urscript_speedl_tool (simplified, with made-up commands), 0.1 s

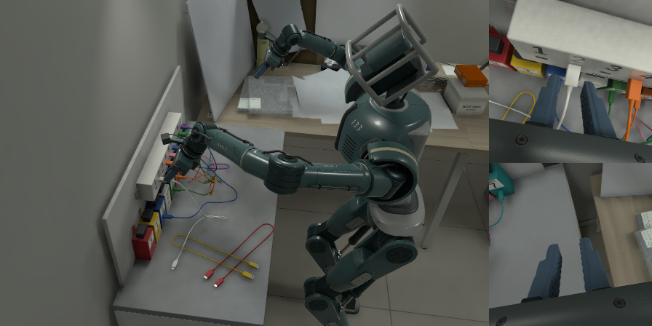R 68 915 1603, -57 82 8, 13 -1 99, 22. L -215 960 1056, -56 82 6, 12 0 99, 25. Base. Camera 1175, 1 65 76, 100 -2 0

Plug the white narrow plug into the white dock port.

right: speedl(in_tool([0.000, 0.000, 0.000, 0.00, 0.00, 0.00]), a=5)
right: rq_move(204)
left: speedl(in_tool([-0.082, -0.080, -0.122, 0.26, -0.01, -0.38]), a=5)
left: rq_move(197)
set_base([0.000, 0.000, 0.00])
